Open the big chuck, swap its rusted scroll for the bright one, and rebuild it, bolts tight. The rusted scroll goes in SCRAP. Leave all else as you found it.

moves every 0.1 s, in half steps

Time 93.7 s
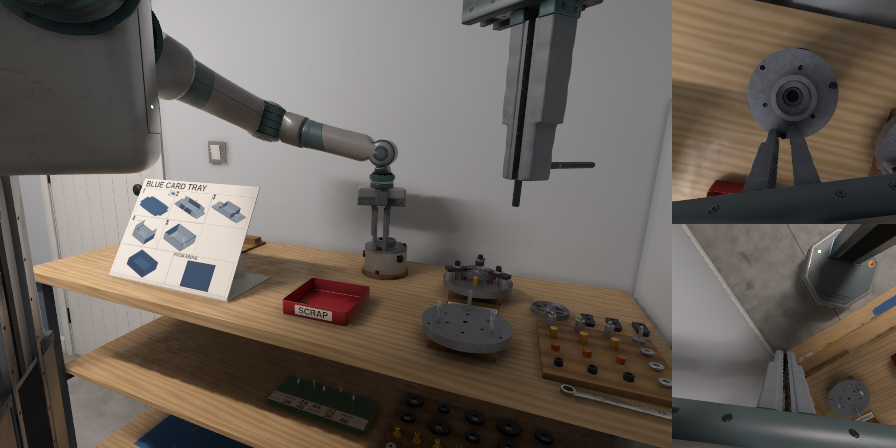C513 R540508330500600500458500591005e518444248 L532577514500600500598500480016e451488530

L497498501498644499500
L498498499498644499500e507490498
L498498499501644498500
L498498499501646498500
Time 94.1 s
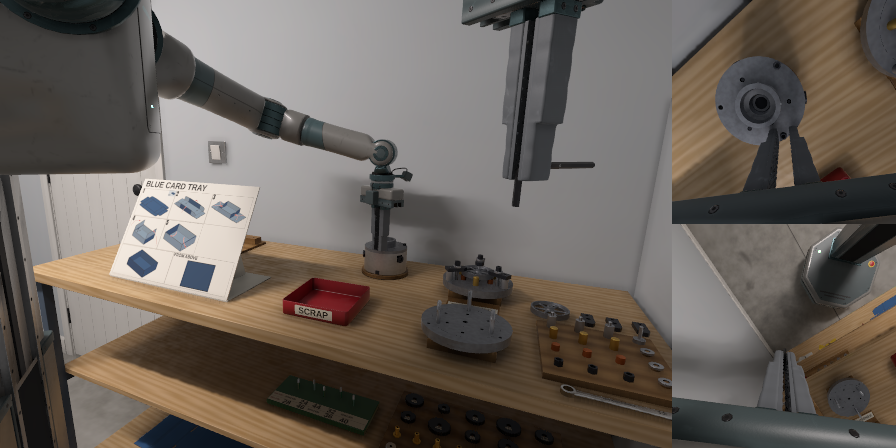C513 R540508330500600500458500591005e518444248 L532577514500600500549500413016e451486530

L498498499501624498500
L498498499500580500500
L497498501500536500484
hold
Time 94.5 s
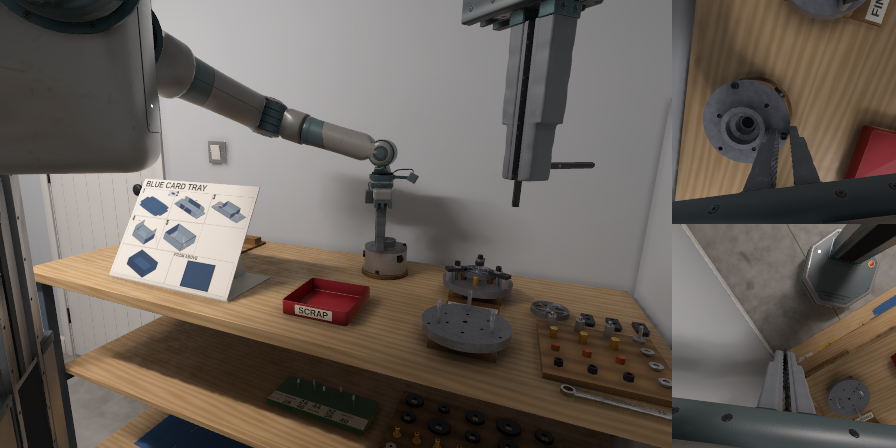C513 R540509330500600500458500591005e518444248 L532577514500600500497500400016e451486530

hold
L496498499
L496498499500478500500
L496498499500434500500e505500498
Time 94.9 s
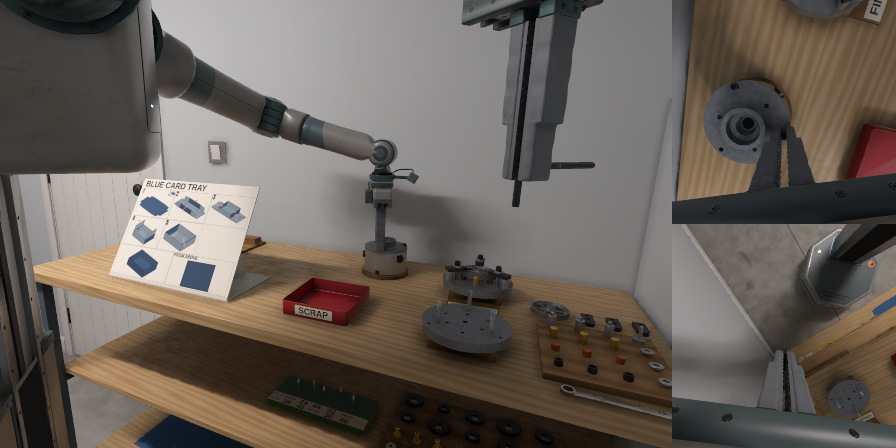C513 R540509330500600500458500591005e518444248 L532577514500600500495500400009e451486530

L496498499500390500500
L496498499500366500500
L496498499500358500500
L496498499500356500500e504512495
